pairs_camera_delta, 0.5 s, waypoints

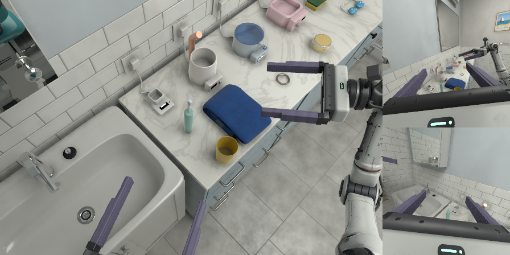R 187 -94 665, -96 -10 27, 23 -85 48, 128. L -49 122 486, 33 -80 50, 94 26 -19, 128. Camera 1791, 2 -46 -89

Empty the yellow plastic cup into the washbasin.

R: position x=-19 y=+95 z=+177 rotation rx=+1.5 ry=+3.6 rz=-27.6
